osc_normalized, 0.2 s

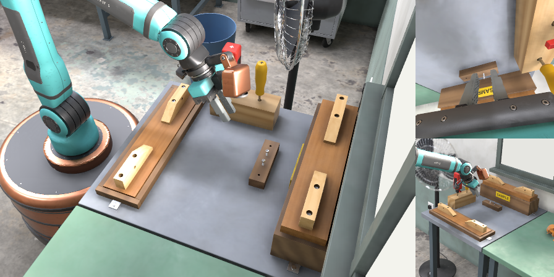R 719 47 115, 51 5 -86, -11 99 0, 23. Camera 1087 -575 800, -39 56 -73, 84 54 -3

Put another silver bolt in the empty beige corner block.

[0.273, -0.009, -0.082, 0.001, 0.001, -0.032, 0.56]
